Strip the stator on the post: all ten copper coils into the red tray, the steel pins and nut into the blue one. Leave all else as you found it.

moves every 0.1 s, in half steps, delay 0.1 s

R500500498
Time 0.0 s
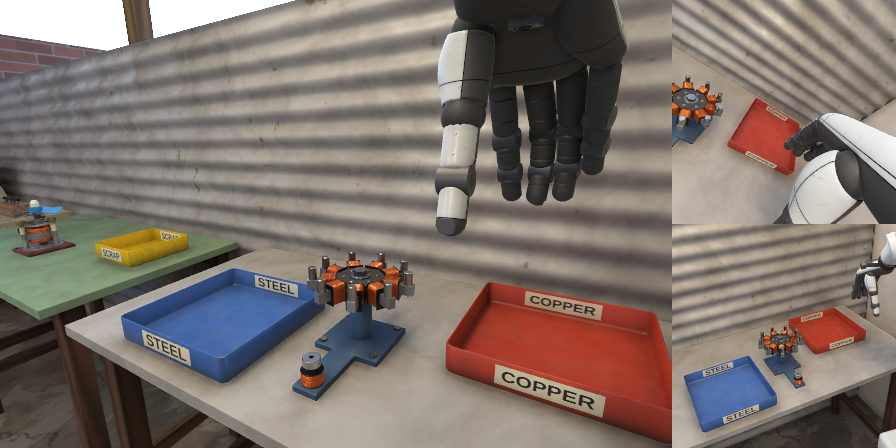C514 R535517333500600500567500575136t521485675i530648677m506649678r482650673l460647646e462464218

B503503500
B510510500
B519520500
B529529500
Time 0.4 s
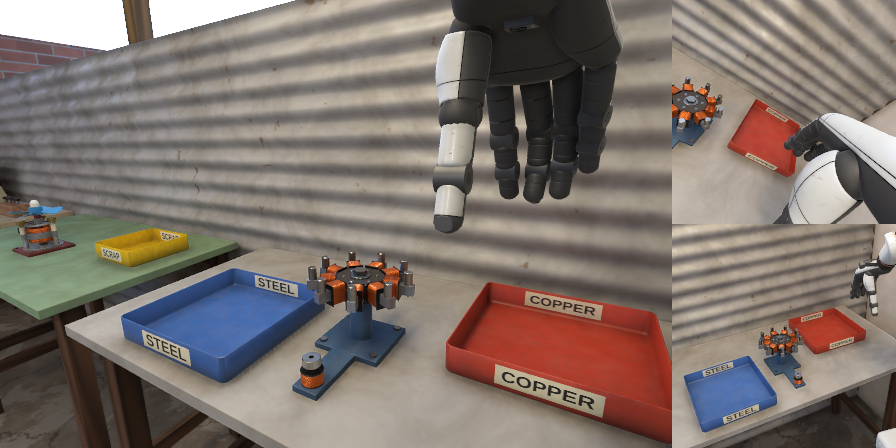C514 R535517338500600501567499575136t521484675i530648677m506649678r482650673l460647646e461464223

B536536500
B540540500
B542543500
B544544500
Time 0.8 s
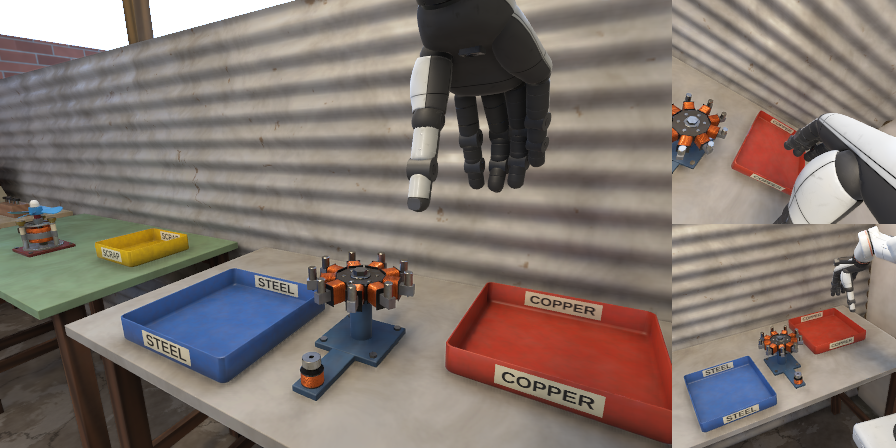C514 R534517359500600500567500575136t521484675i530648677m506649678r482650673l460647646e460464240

B541542500
B536536500
B530530500
B522522500
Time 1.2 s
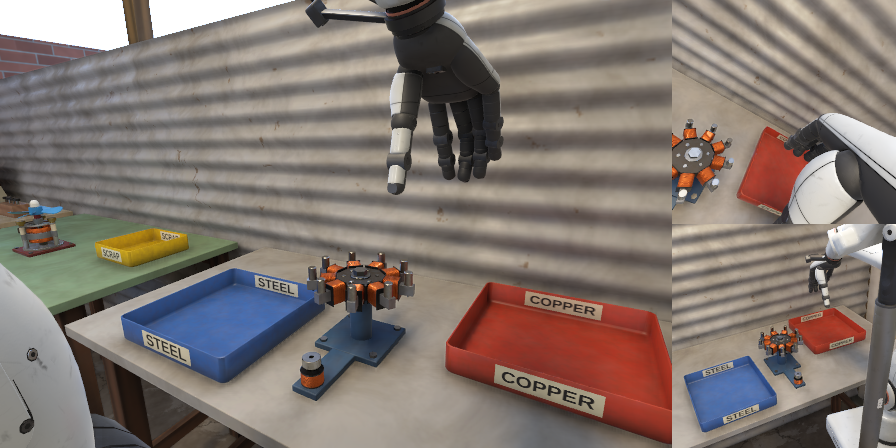C514 R532518384500600500567500575136t521484675i530648677m506649678r482650673l460647646e459464266

B512513500
hold
hold
hold
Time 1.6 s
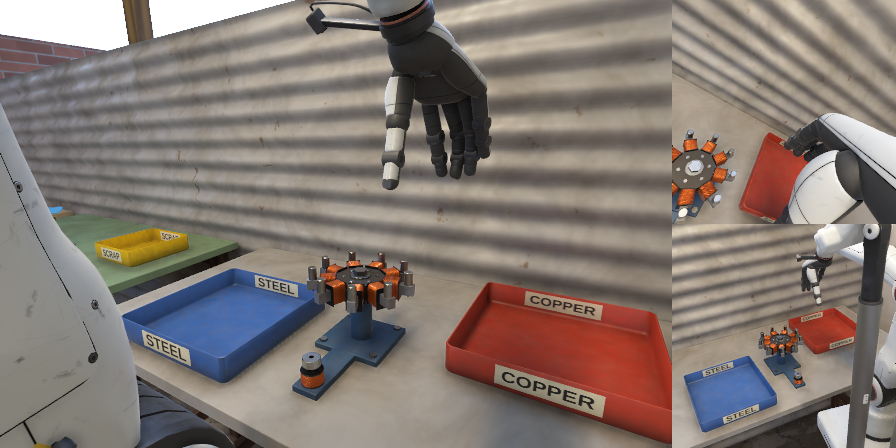C514 R532517390500600500567500575136t521484675i530648677m506649678r482650673l460647646e458464275

hold
hold
hold
hold
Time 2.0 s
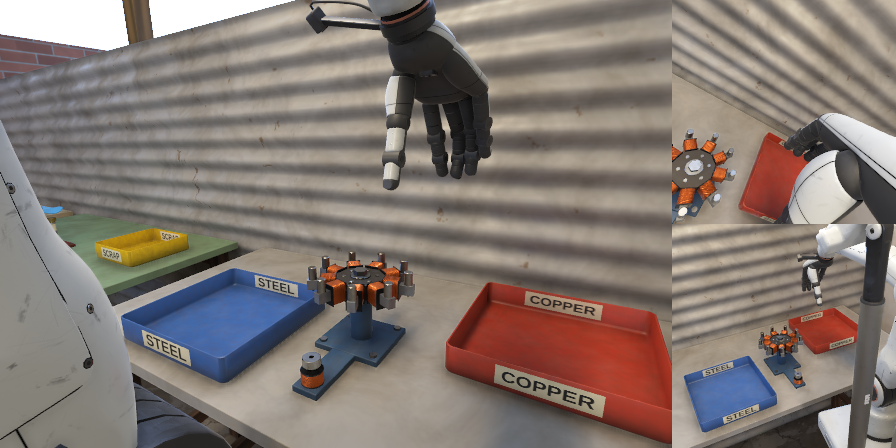C514 R532517390500600500567500575136t521484675i530648677m506649678r482650673l460647646e458464274

Rm500499500
Ri498500500m500483501r500491501l500499501
Ri495500500m500439481r500454496l502475509
Ri493500499m502420447r502415462l507432500
Ri494500499m503443438r503428433l510414462
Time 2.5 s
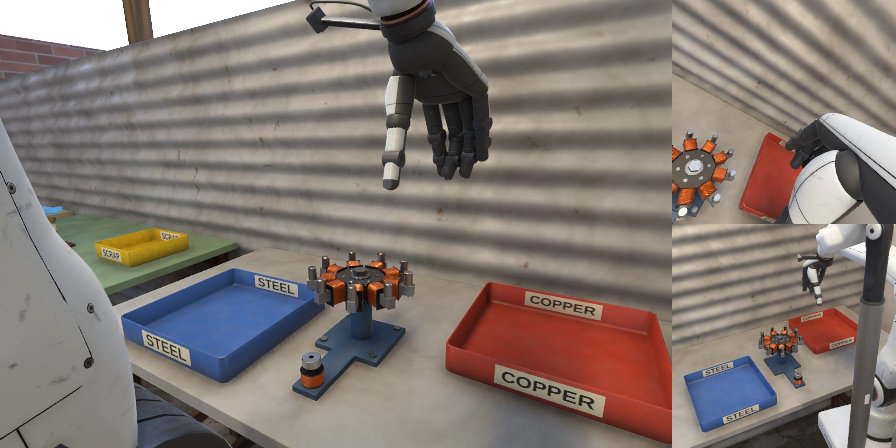C514 R532517390500600500567500575118t521484675i526648677m505600667r482613671l462628654e458464274

Rm502479458r503464436l506445435
Rm501496483r501493468l501484448
Rm501499491r501499492l500500480
Rr500501493l501500492
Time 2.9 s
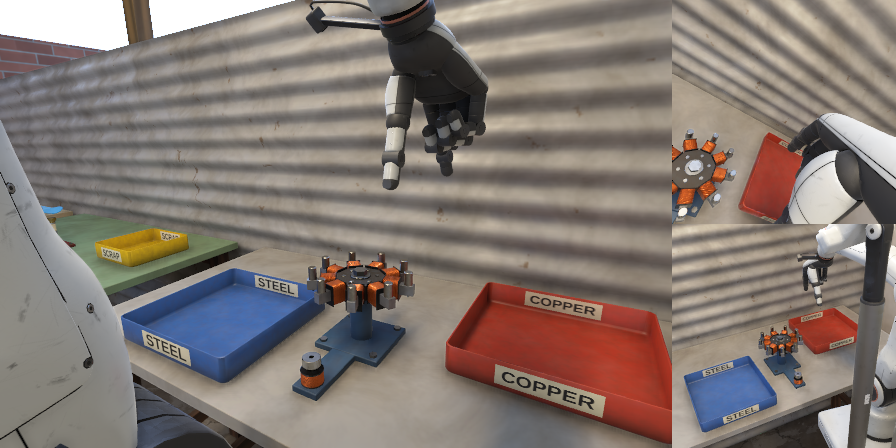C514 R532517390500600500567500575099t521484675i521648676m508562611r486556600l469555590e458464274

Rl501500495
Rm500500499l501500497
R499502504t500504501i500489502l500500499
R497508520t500509501i500483502
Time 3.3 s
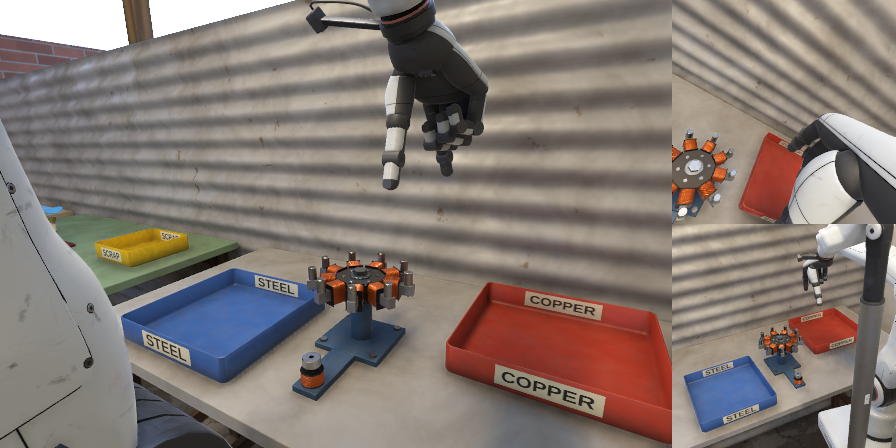C514 R532517390500600500567500575099t521484675i521647676m509562606r486557594l470555585e458464274

R493514533500496500500t500512501i500483501
R492516537500486500500t500513500i500487500
R493514535500476500500t500512500i500487500
R495512536502470500500t500512500i500487500
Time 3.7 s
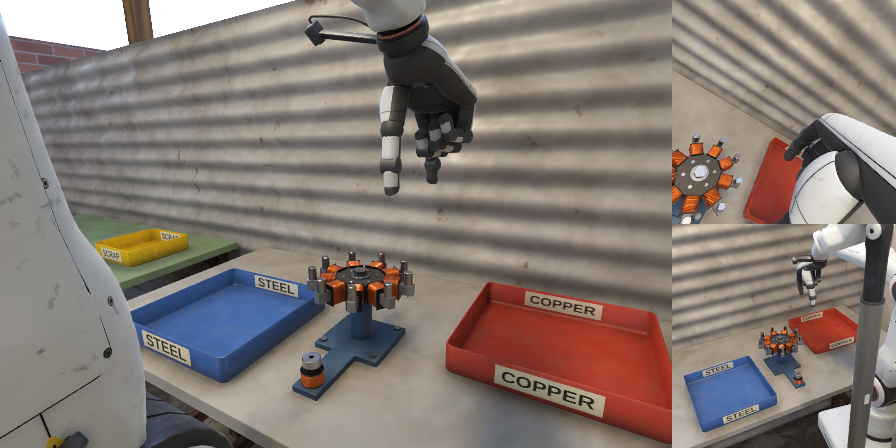C514 R530521398500600499559500581069t522502677i521623678m509562606r486557594l469555585e462463279

R493514533502466500500t500513500i500487500
R493512533502464500500t500512500i500488500
R493512533502462500500t500511500i500488500
R495514534502462500500t500511500i500488500
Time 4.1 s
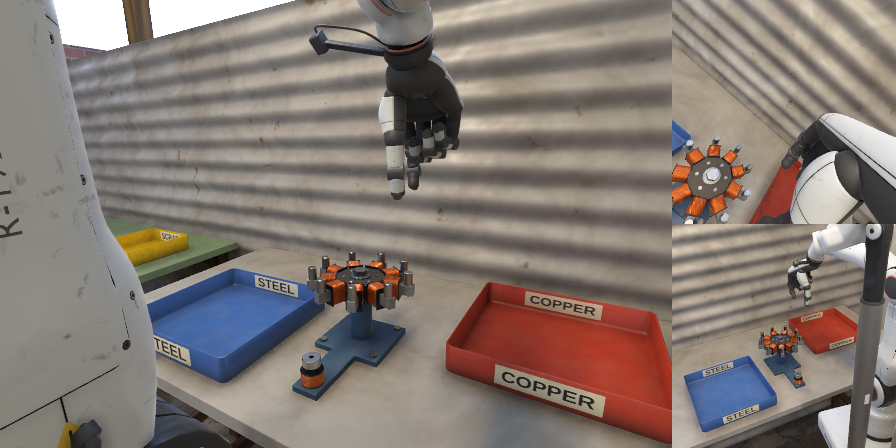C514 R528524405501600499536501593045t522518677i522606678m509562606r486557594l469555585e466463286

R495514532502464502500t500510500i500489500
R493512531502464502500t500510500i500488500
R493512533504464501500t500510500i500488500
R493514533504464501500t500511500i500495500
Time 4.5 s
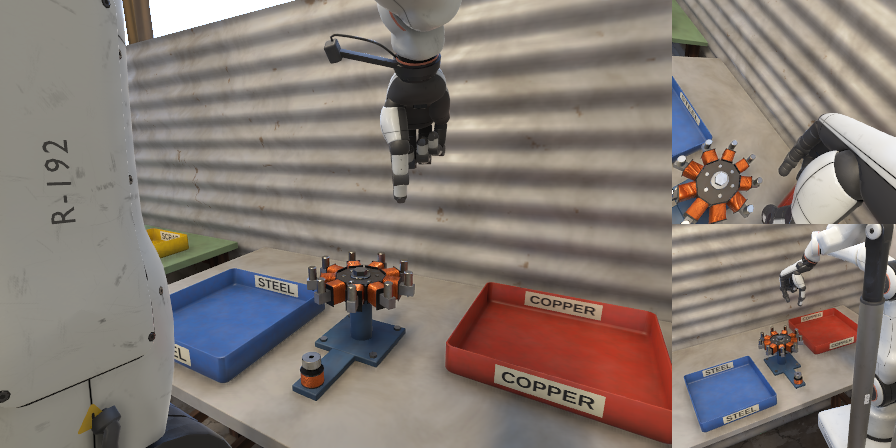C514 R527527412501600499512501599027t522529677i522593678m509561606r486557594l469555585e470463292

R493516531502464502500t500511500i500496500
R495516532502464502500t500511500
R495518530502464502500t500505498i501492498m500500499r500500499l501501499
R493518529500464502500t499500500i500499500m500501500r500499500l501500500
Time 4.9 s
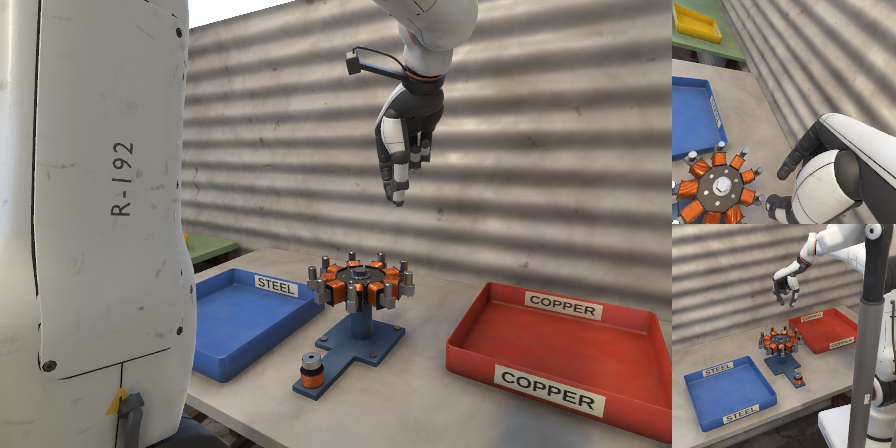C514 R526531420500600500481500598008t522544676i522585678m509561606r486557594l470555585e478465303

R493520529500464500500t500502500r500500501
R493520529502464500500t501513497i502489496m500500498r500500498l500500499
R494522527502466502500t500500501i500501500m500500499r500500499l500500499
R494522525500466502500t500499500i500501500l501500500
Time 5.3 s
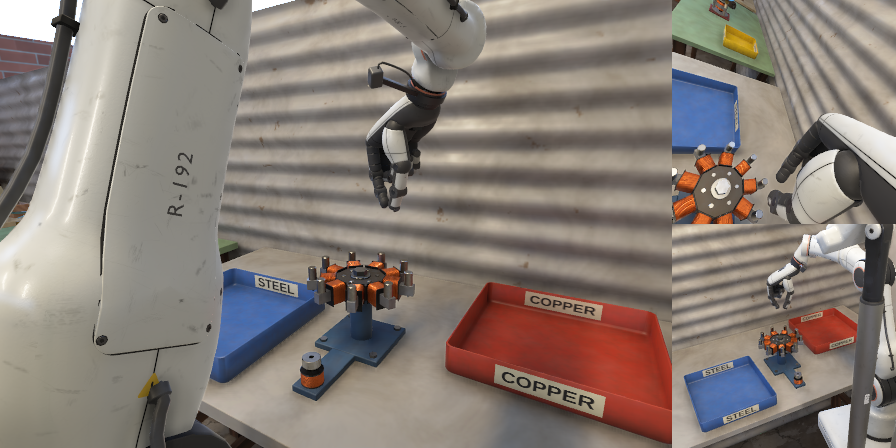C514 R524535426501600500458500591000t522550675i524579676m509562604r486557593l470555584e483467311

R494524525500464502500t501508498i501494498m500500498r500501498l501501498
R494524523502464500500t500500501i499504501m500500501r500500501l500500501
R494526523502464500500
R495526521500466500500r500500502
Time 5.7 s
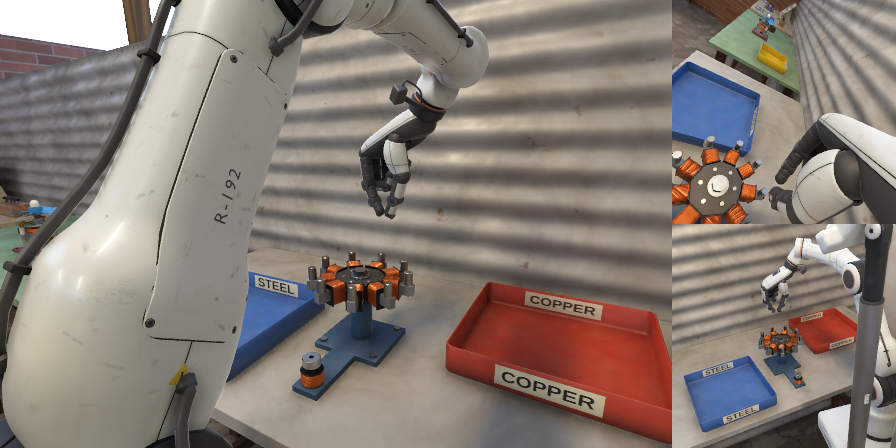C514 R523541432500600500435500576001t522550676i523582677m509562604r486557593l470555584e490473322

R497528520500466502500
R495526519500464502500
R496522516500470500500
R497510508500484500500
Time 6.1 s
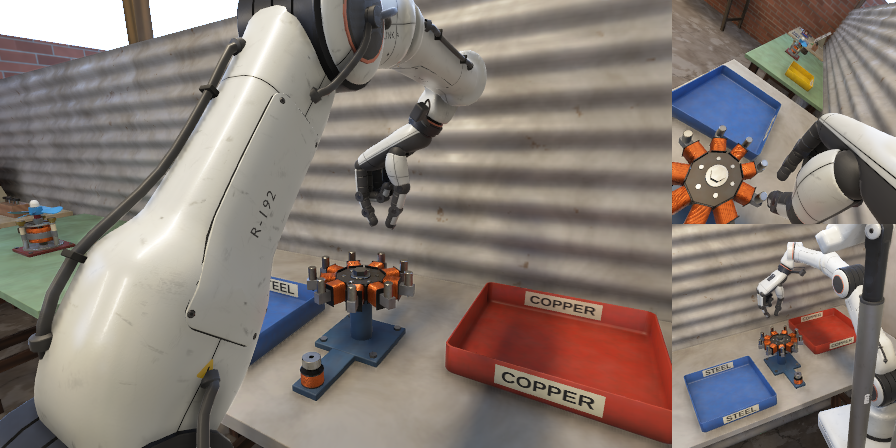C514 R522548438500600500416500555007t522546677i522587678m509562606r486557594l469555585e497483336

R500502500
hold
R501498496
hold
hold
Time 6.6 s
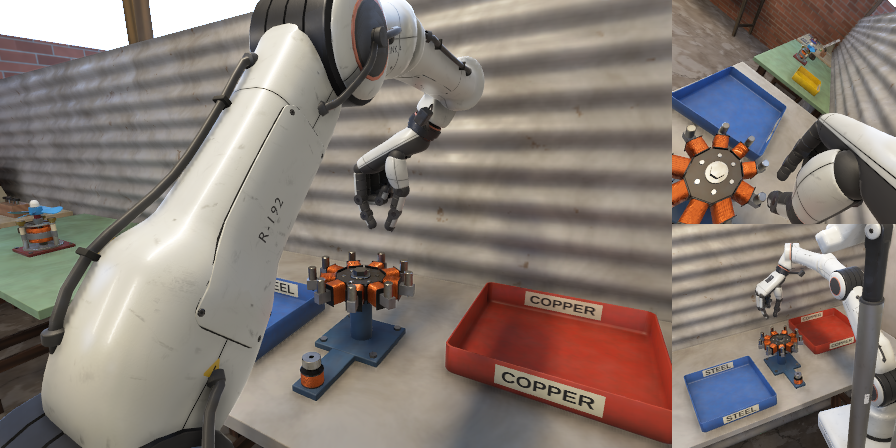C514 R522548438500600500415500553007t522546677i522587678m509562606r486557594l469555585e498484337

R501496494
R501494494
hold
R501498496
hold
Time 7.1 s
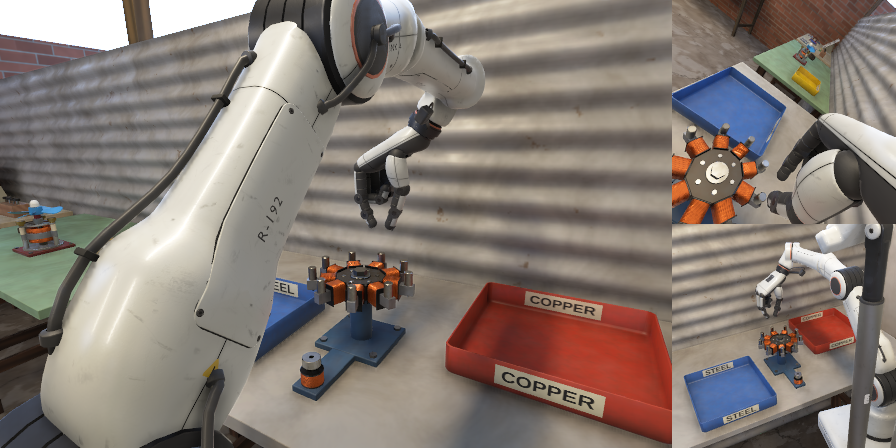C514 R522548438500600500415500553007t522546677i522587678m509562606r486557594l469555585e498483337

hold
R500510500
R502522502
R501540504
R501546504
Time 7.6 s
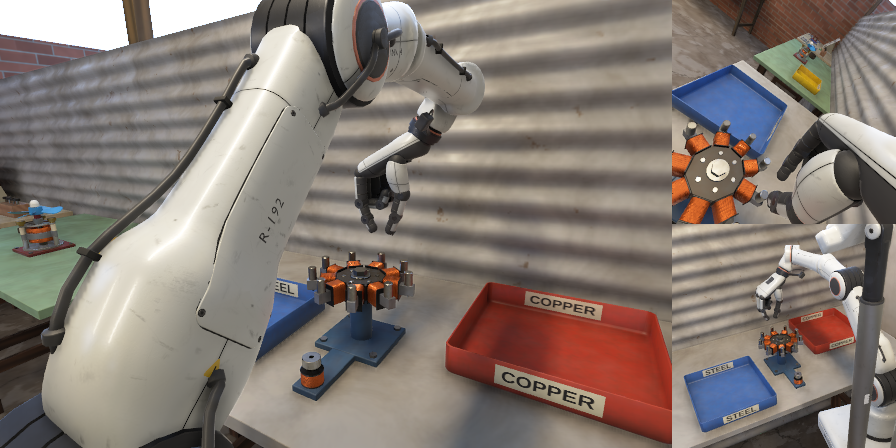C514 R522551439500600500415500553007t522546677i522587678m509562606r486557594l469555585e498484337

R500542500
R500528498500500500500
R501512496
hold
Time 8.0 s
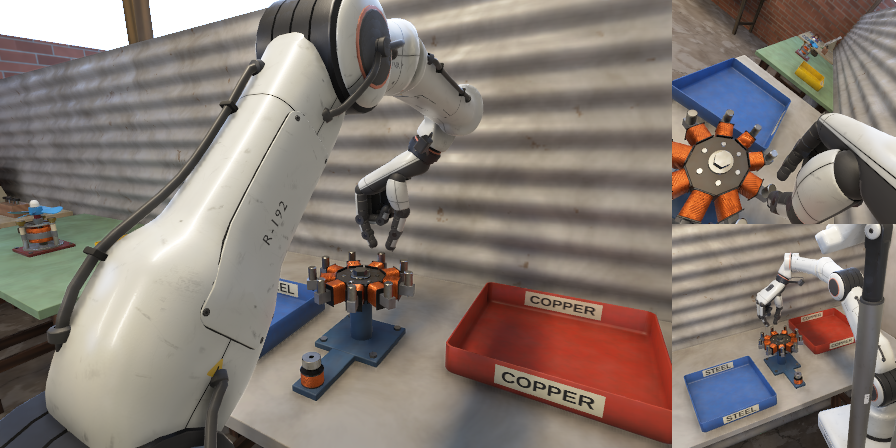C514 R522560439500600500415500553007t522546677i522587678m509562606r486557594l469555585e499485338

hold
hold
R501510496
R501522496
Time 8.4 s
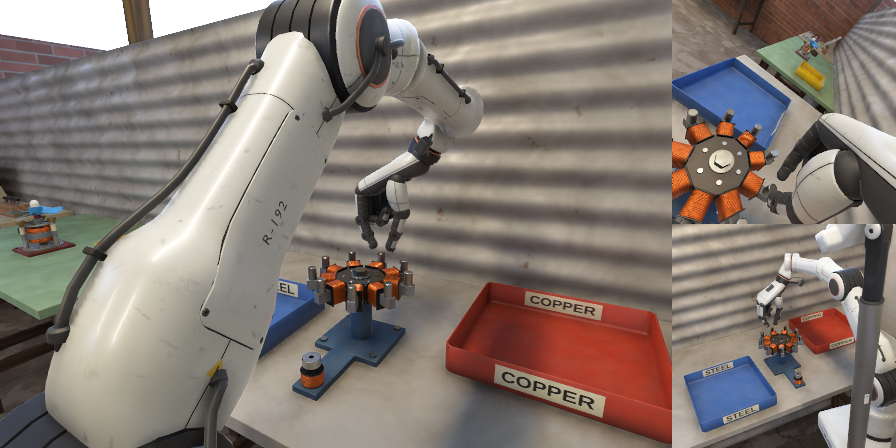C514 R522560439500600500415500553007t522546677i522587678m509562606r486557594l469555585e499485338

R501528496
R499524496
R499514496
hold
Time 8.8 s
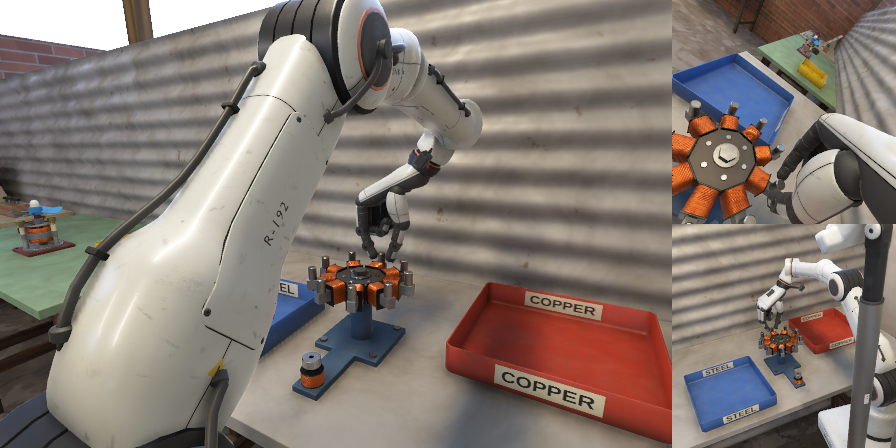C514 R522566439500600500415500553007t522546677i522587678m509562606r486557594l469555585e499486339

R501498496
hold
R500498498t500505499i500498500
R500498500t500507499i501496500
R500500500t500506500i501496500
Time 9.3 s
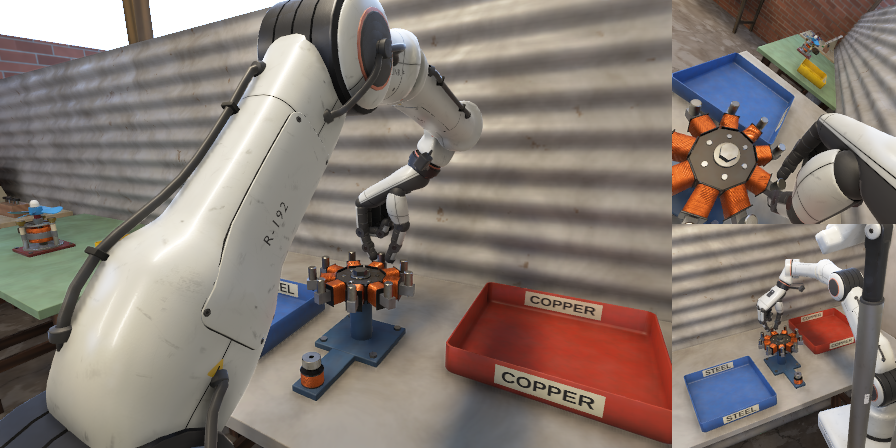C514 R522566439500600500415500553004t522549677i522586678m509562605r486557594l469555585e499486339

Rt499500500i499500500
R498500498t500507498i500493498m500500498r500500498l501500499
Rt501515495i502486495m500499495r500500496l501501496
Rt502520493i503482493r500500496
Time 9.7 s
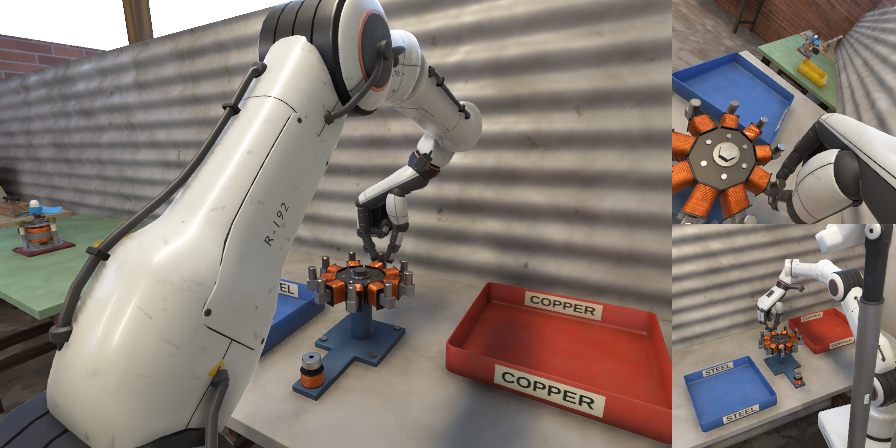C514 R522566439500600500415500553001t521550677i522583678m509562604r486557593l470555584e499486339

Rm500500495r500500496l501501496
Rt502520493i503482494m500500495r500500496l501501496
Rm500500496r500500496
R500496498m500500496r500501496l500501497
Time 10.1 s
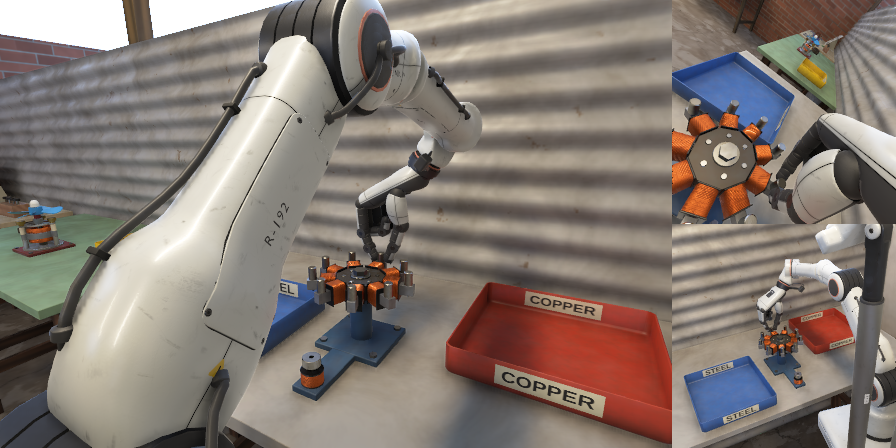C514 R522567439500600500415500553000t521551676i523582678m509562597r486557587l470557578e499486339

R500486498m500500496r500501496l500501497
R501474496m500500496r500501496l500501497
R499460496m500500496r499501496l500501497
R498454498
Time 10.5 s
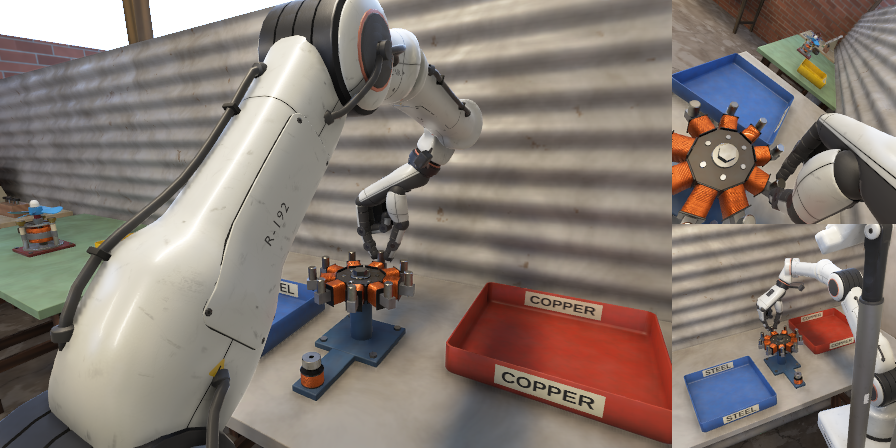C514 R522564439500600500415500553000t521551676i522582678m510562593r486558582l470558574e499486339

R498452498m500501497r499502498l500501498
R494458497
R471458502
R441464505m500501499r500502499
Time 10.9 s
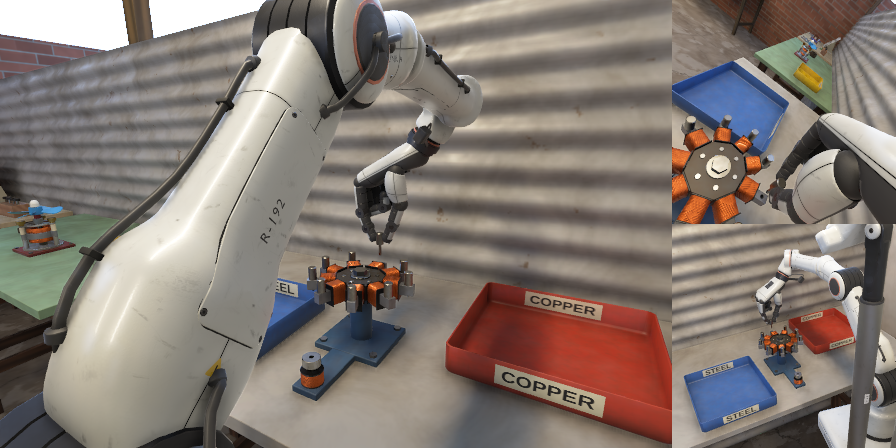C514 R521554439500600500415500553000t521551676i522583678m510563589r486560580l469560572e498484338

R412480509
R397492513
R391498514
R391504512
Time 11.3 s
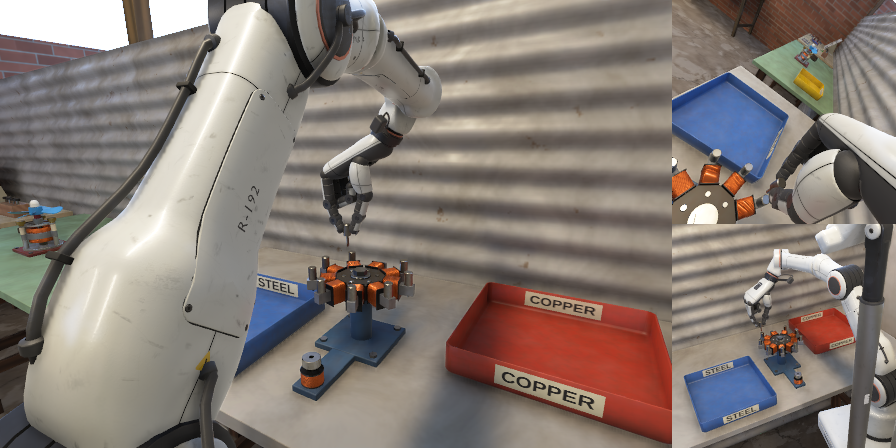C514 R501551442500600499415501553001t521551676i522583678m510564589r486561579l469560572e490480335

R393518512
R399538511
R416560509
R428580507
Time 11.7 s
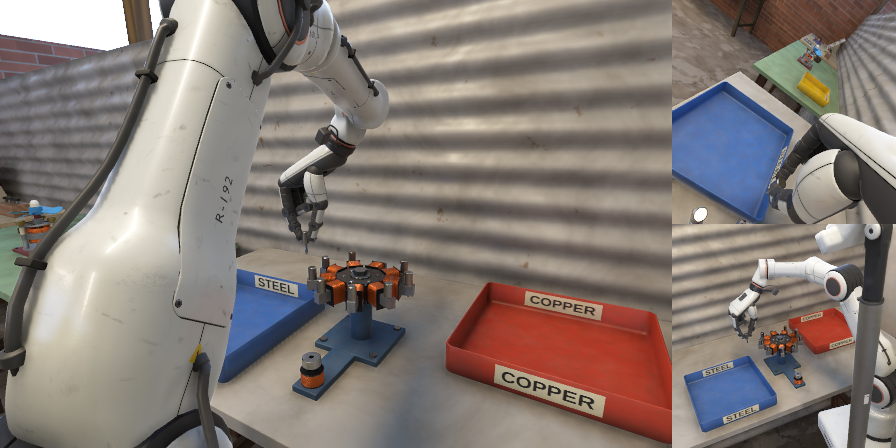C514 R477559445501600499415501553001t521551676i522583678m510564589r486561579l469560572e480476334

R445592506
R457600504
R474600500
R486598498
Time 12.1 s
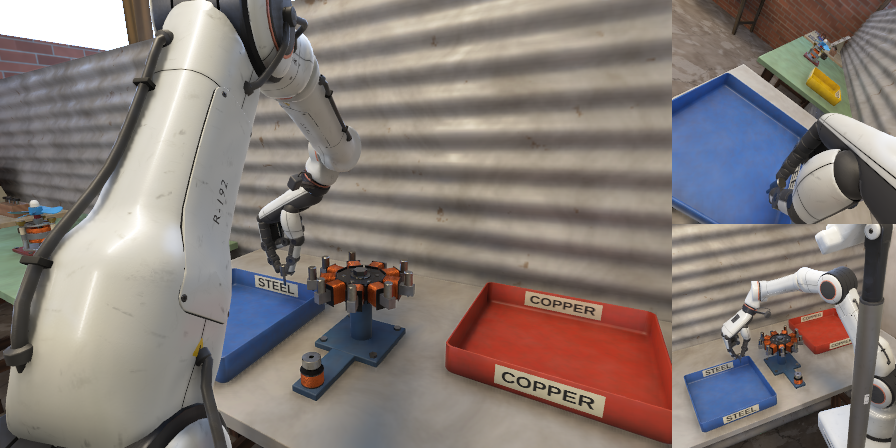C514 R467577446500600499415501553001t521551676i522583678m510564589r486561579l469560572e478478337

R496576497
R500552498
R503524496
hold
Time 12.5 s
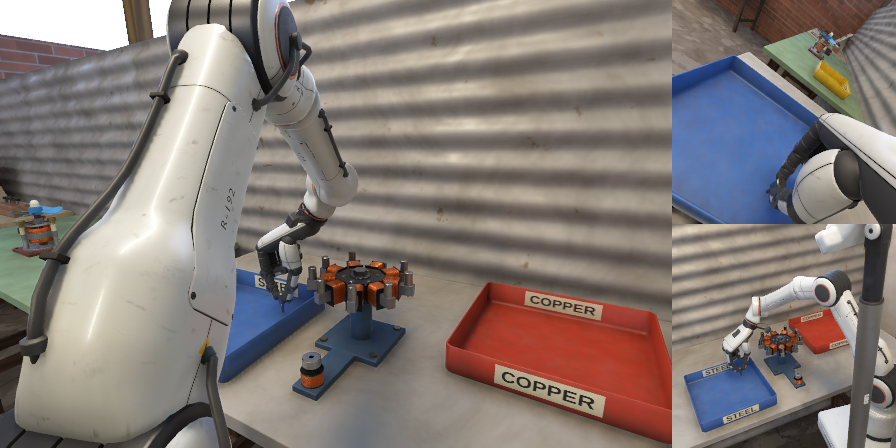C514 R466592447500600499415500553001t521551676i522583678m510564589r486561579l469560572e478482342

hold
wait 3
Rt501510497i501491497
Rt500501500i500499500
Rt500499500i500501500
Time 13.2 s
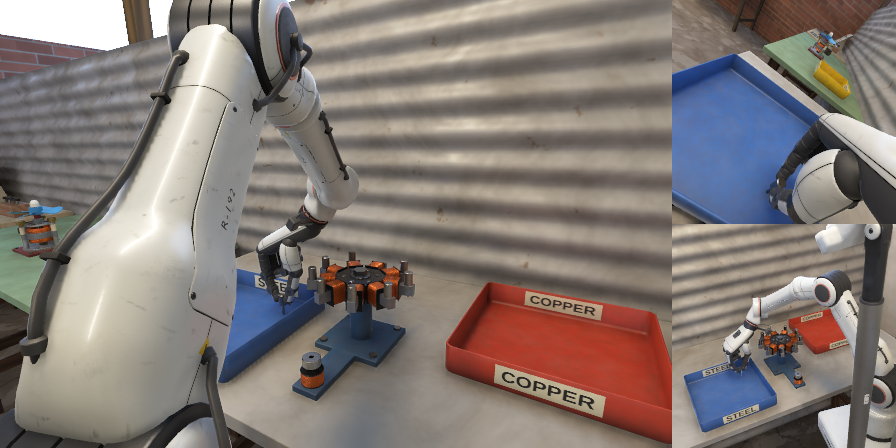C514 R466593446500600500415500553001t521551676i522583678m510564589r486561579l469560572e479482342

Rt500499500i500501500
Rt500498500i500502500
hold
hold
Rt500498500m500500503r500499502l500499502
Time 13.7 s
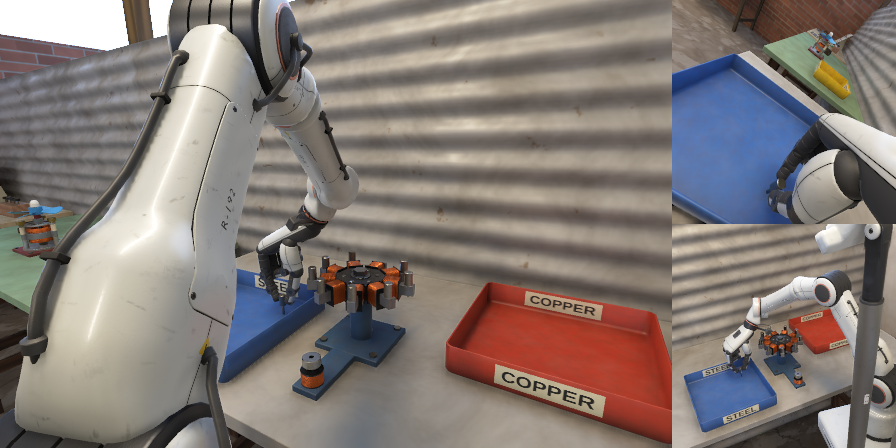C514 R466593446500600500415500553006t521548677i522586678m510564589r486561579l469560572e479482342

Rm499498510r500497509l501497508
Rm499499507r500499507l501498505
R500486498m499499509r500499503l501497505
R500466498m500499507r500500503l501498504
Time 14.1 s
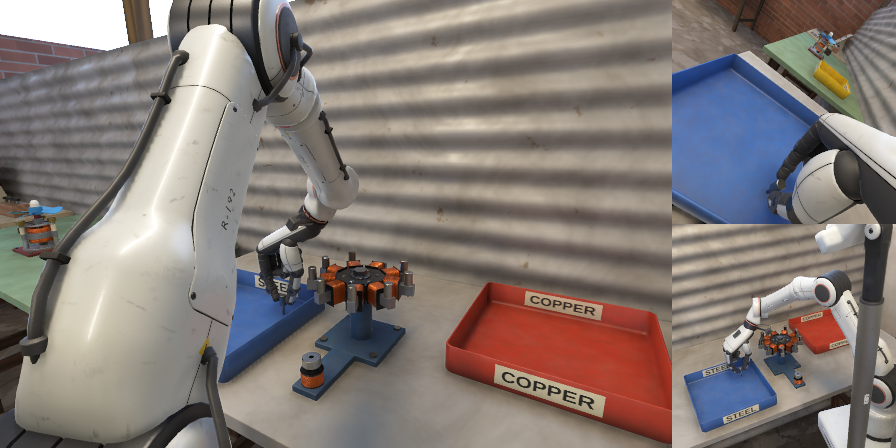C514 R466593446500600500415500553007t521546677i522587678m509563597r486559587l469557578e479482342

R513440494500502500500m500498506l501498504
R532422487500508500500m500500503r500500503l501500503
R558420479500516500500m500501502r500500503l500500502
R577434471500522500500r500500503l500501502
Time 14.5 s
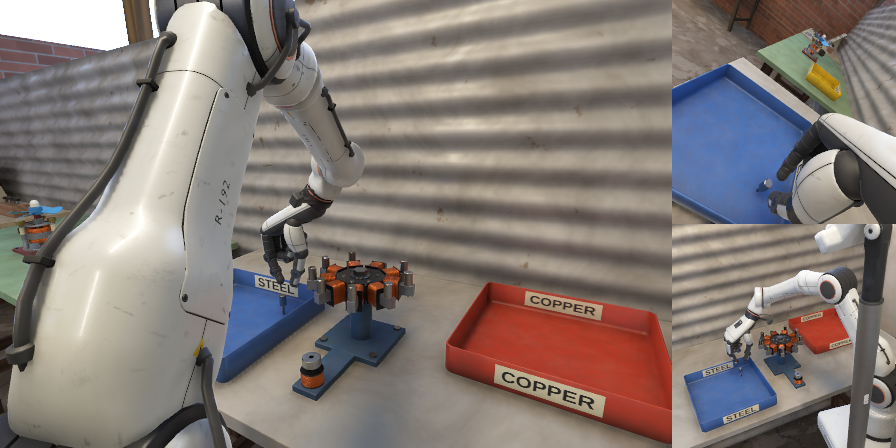C514 R471579445500600500418500557006t521546677i522586678m509561604r486559590l470555583e479478338

R592450468498526500500r500499502
R598458467498530500500r500499502
R602466465498534498500t499494501
R613466461500536498500t495480505
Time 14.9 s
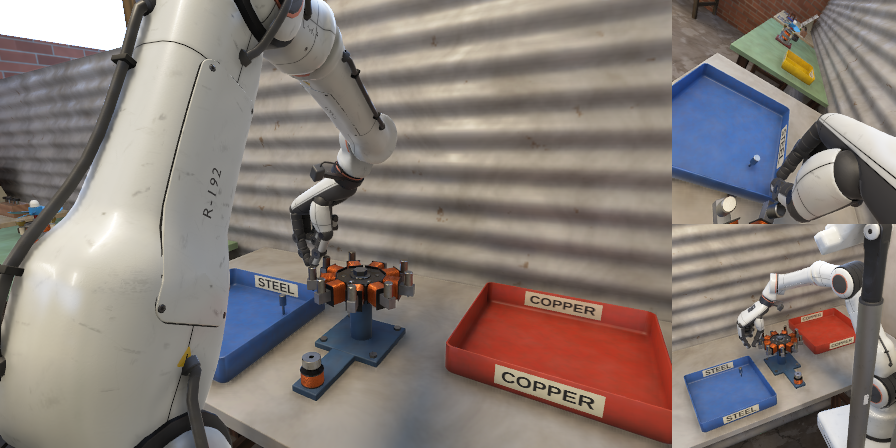C514 R490567439499600500434500575000t528570669i522587678m509562605r486558593l470555584e482472325

R620474458500536498500t492469508
R609474460500534500500t496475506
R598464467498532498500t500497501
R598466467498528498500t501505499
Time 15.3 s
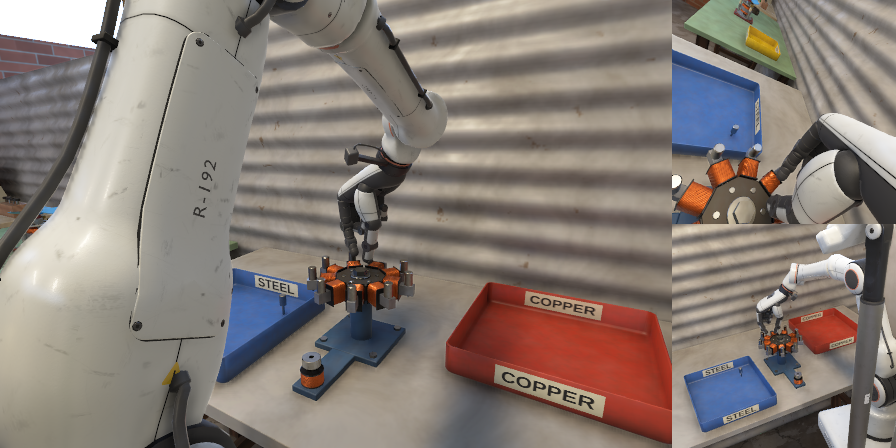C514 R513561432499600500453499588014t520539678i522586678m509562605r486557594l470555584e484470319

R588478469500522498500
R575494473500518498500
R547514483498512498500
R521530493t500501500
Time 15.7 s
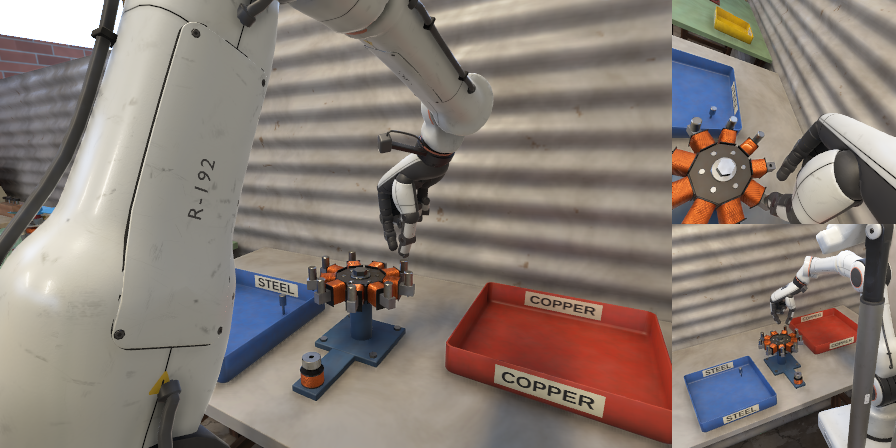C514 R531558427499600500468499595008t521545677i522586678m509562605r486557594l470555584e487469315

R505536497
R498536498
R498526498
hold
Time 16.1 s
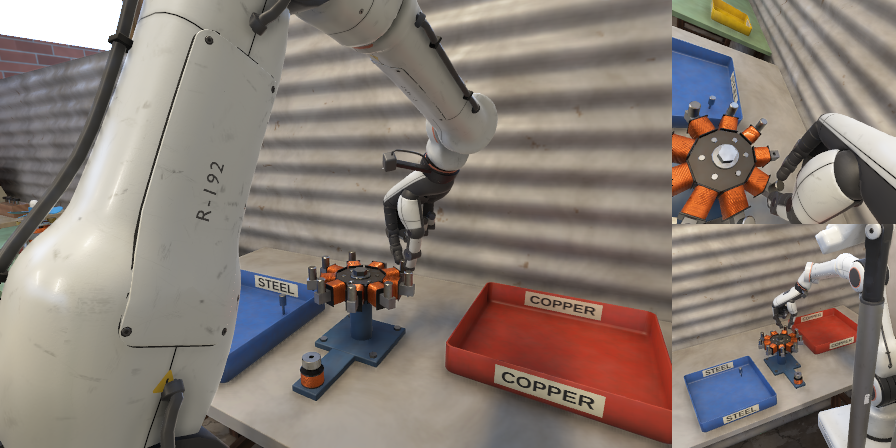C514 R532566426500600499469501595007t521546677i522586678m509562605r486557594l470555584e489470317

hold
hold
R498498498
hold
R498500498
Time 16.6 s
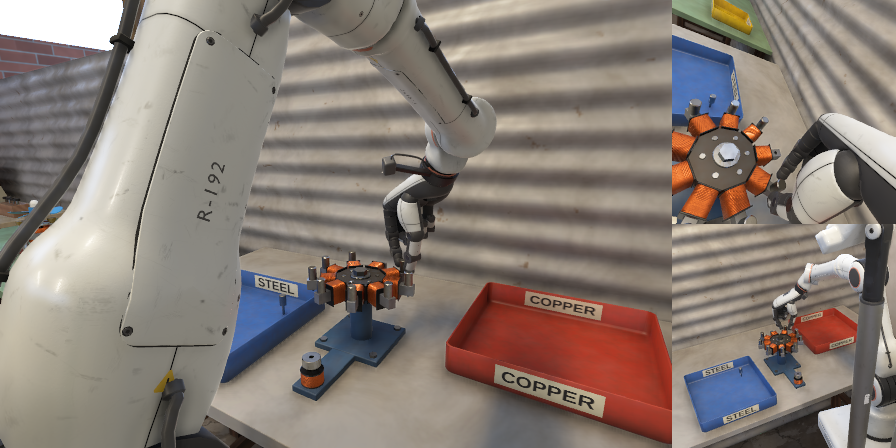C514 R532566426500600499469501595007t521546677i522586678m509562605r486557594l470555584e489470317

R498500498
hold
hold
R499494496t500503500i500496500
R499492496t500505500i500494500
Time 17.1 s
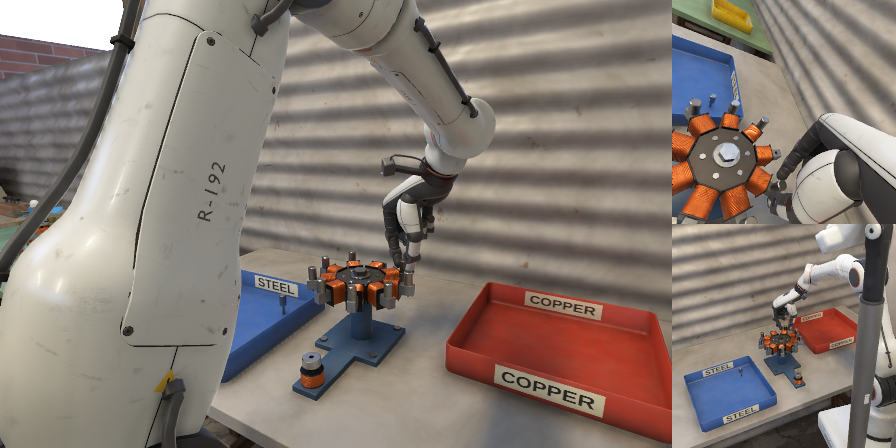C514 R532566426500600499469501595006t521547677i522585679m509562605r486557594l470555584e489470317

R501494496t500505500i500494500
Rt500501500i500498500
Rt501508498i502491497m500500499r500500499l501500499
Rt502515495i503484494m500499495r500500496l501500496
Rt502521493i504479492
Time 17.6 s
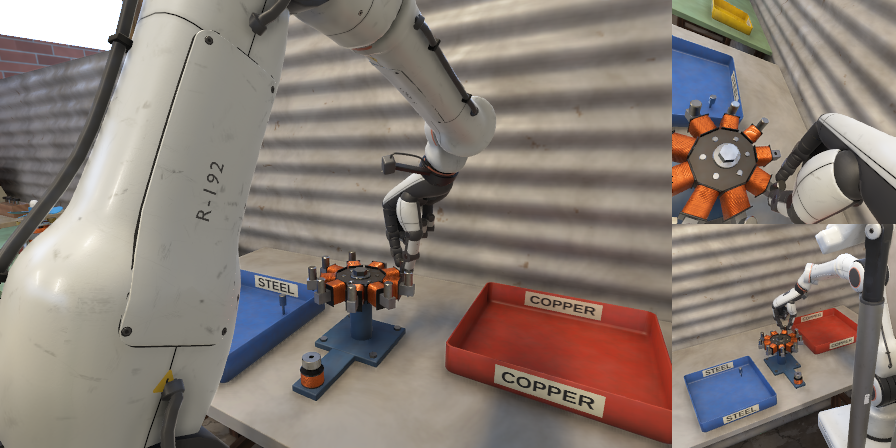C514 R532566426500600499469501595002t522549677i523582679m509562604r486557593l470555584e489470317

Rm500500495r500500496l501501496
Rm500500495r500500496l501501496
R498494498m500500496r500500496
R498486498m500500496r500501496l500501497
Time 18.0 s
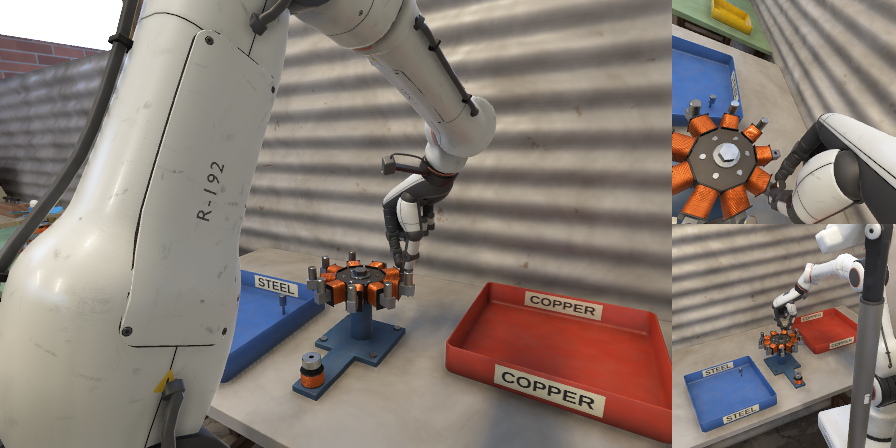C514 R532566426500600500469501595000t522550677i524581678m509562597r486557587l470556578e489470317

R499474496m500500496r499501496l500501497
R501462496
R500458498m500501496r499501496l500501497
R500454498
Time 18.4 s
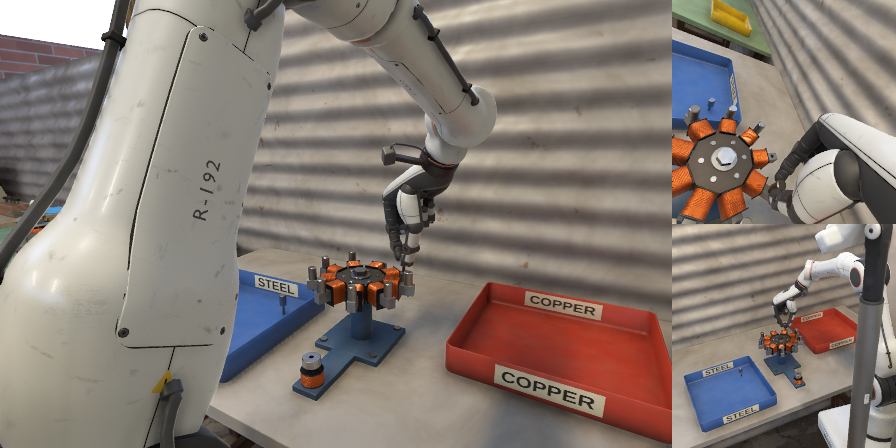C514 R532561426500600500469500595000t521550677i524581678m509562593r486558583l470558575e488470316

R496458497
R480460501t503519493m500501498r500502499l500501499
R456468507
R429478513
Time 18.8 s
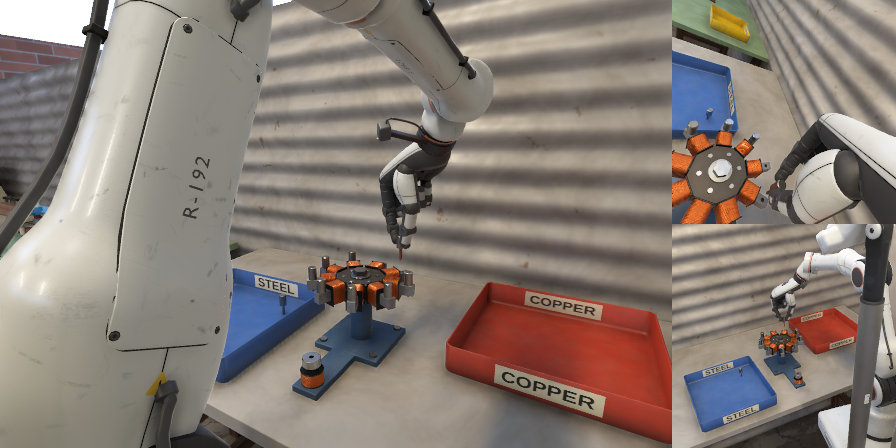C514 R529553427500600500469500595001t521550676i524581678m509564589r486560580l469559572e486469314

R408488518
R398496519
R398496519
R400498519
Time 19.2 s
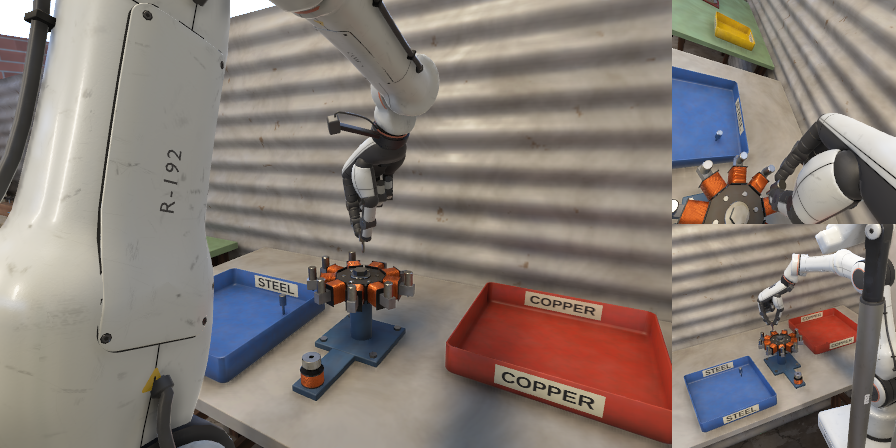C514 R507550432501600499469501595001t521550676i524581678m509564589r486560580l469559572e478466310

R398498521
R398502519t504519494r500501499
R400508519
R404526518
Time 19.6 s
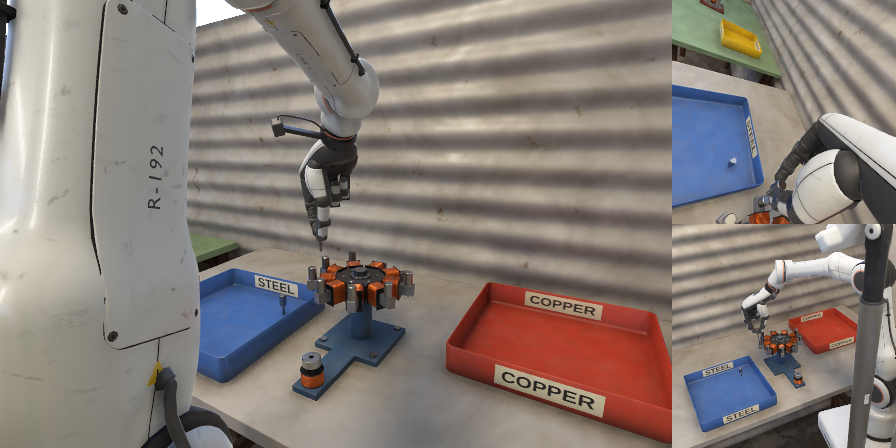C514 R487551436501600499469501595001t521550676i524581678m509564589r486561579l469559572e474465309

R415546515
R429566513
R442582511
R456590507
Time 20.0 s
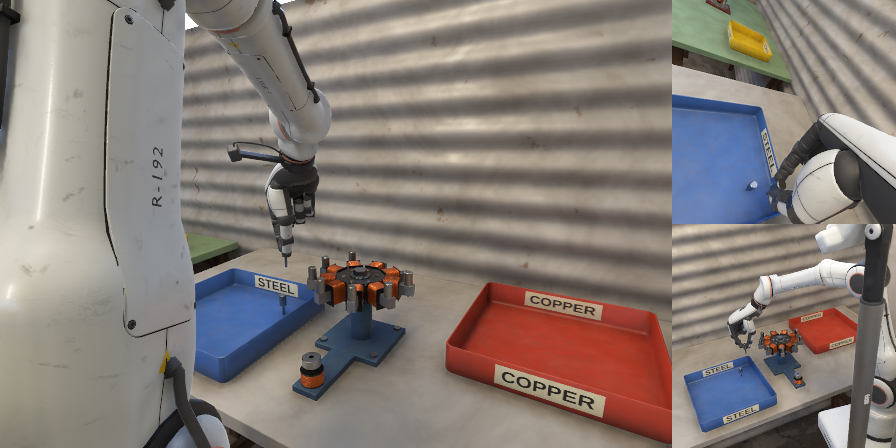C514 R469563440501600499469501595001t521550676i524581678m509564589r486561579l469559572e471466312

R467598505
R482596501
R492590499
R500570498
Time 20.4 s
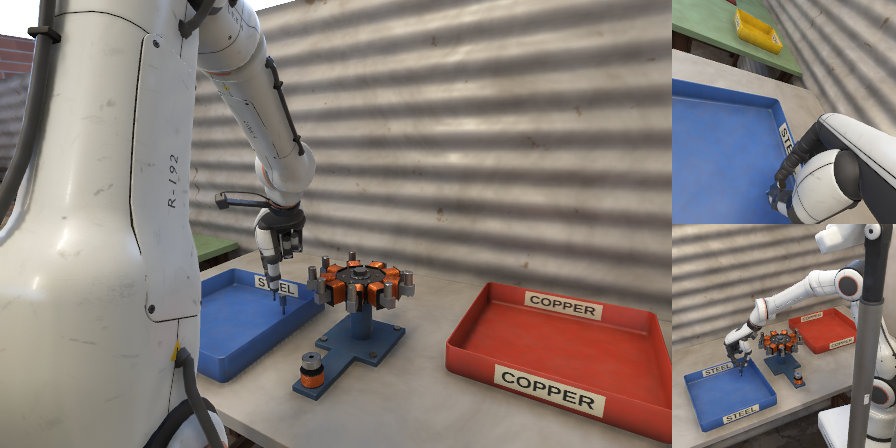C514 R462583441501600499469501595001t521550676i524581678m509564589r486561579l469559572e470468320

R502546498
R503520496t505519494
R503506496
hold
